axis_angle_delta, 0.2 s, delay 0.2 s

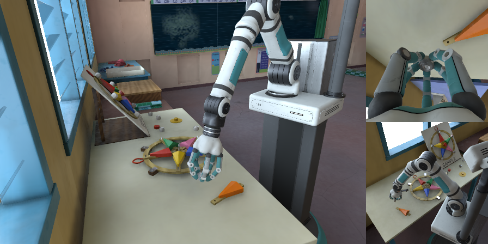R 630 43 114, 32 2 -95, 9 99 5, 25, tips 0 -21 146, 20 -6 145, 12 16 146, -12 16 146, -21 -7 146. Base. Camera 1126 566 610, -58 -72 -37, -77 64 -5

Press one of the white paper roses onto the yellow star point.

position: -2.5 -10.8 -0.1; rotation: -0.75 0.66 0.05 4.6; gripper: 1.0; thumb: 0.0 1.2 -0.6; index: -1.6 0.4 -0.9; middle: -1.1 -1.4 -0.9; ring: 1.1 -1.4 -1.0; little: 1.8 0.5 -1.0
base: 0.0 0.0 0.0
